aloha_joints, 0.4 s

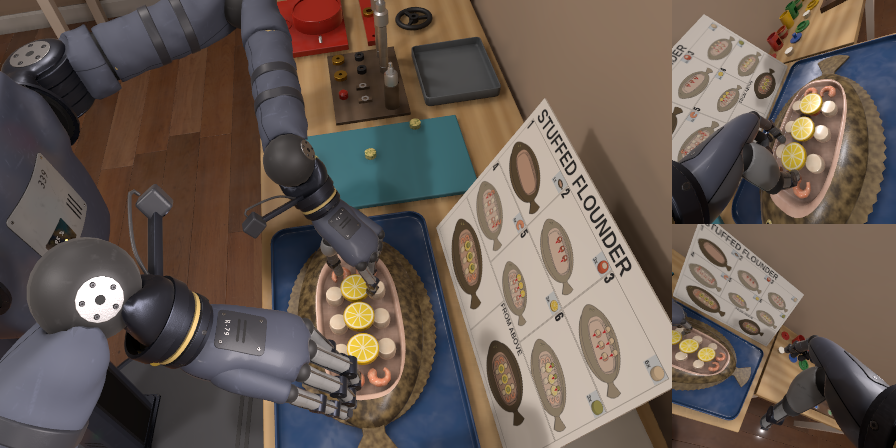R joints 105 66 -70 123 -97 95 -124, 458 -259 310, 0 0 -100, 100 0 0, 96, tips 15 -12 123, 21 106 124, 4 106 125, -13 107 122, -28 104 102. L joints 95 30 -107 111 57 -50 57, 508 2 68, 0 0 -100, -78 63 0, 31, tips 15 -15 124, 15 -77 125, 6 -45 62, -10 -42 56, -22 -42 51. Torso joints 645. Base. Camera 565 -485 824, -9 62 -78, 99 0 -11
[1.650, 0.519, -1.862, 1.930, 0.994, -0.875, 0.990, 0.33, 0.015, -0.015, 0.124, 0.015, -0.077, 0.125, 0.006, -0.045, 0.062, -0.010, -0.042, 0.056, -0.022, -0.042, 0.051, 1.833, 1.148, -1.218, 2.153, -1.699, 1.656, -2.170, 1.00, 0.015, -0.012, 0.123, 0.021, 0.106, 0.124, 0.004, 0.106, 0.125, -0.013, 0.107, 0.122, -0.028, 0.104, 0.102, 0.645, 0.000, 0.000, 0.000]

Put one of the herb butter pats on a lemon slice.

[1.746, 0.725, -1.886, 1.994, 1.151, -0.823, 0.791, 0.34, 0.015, -0.013, 0.124, 0.015, -0.080, 0.125, 0.006, -0.043, 0.071, -0.010, -0.040, 0.062, -0.022, -0.039, 0.057, 1.835, 1.147, -1.217, 2.151, -1.698, 1.658, -2.170, 1.00, 0.015, -0.012, 0.123, 0.021, 0.106, 0.124, 0.004, 0.106, 0.125, -0.013, 0.107, 0.122, -0.028, 0.104, 0.102, 0.644, 0.000, 0.000, 0.000]
